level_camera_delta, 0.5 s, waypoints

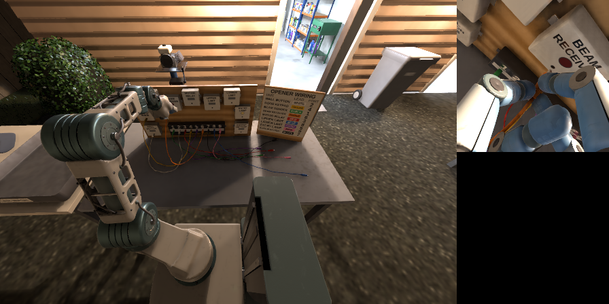R -317 455 695, -5 71 71, 100 0 7, 2, tips 0 -9 157, 22 0 158, 0 12 156, 24 0 99. Base. Head -90 48. Camera 727, 0 74 67, 100 0 0

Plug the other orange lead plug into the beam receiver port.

R504513514511497501498t500505498i497500499m500494497r500500500 B500500500 E501500
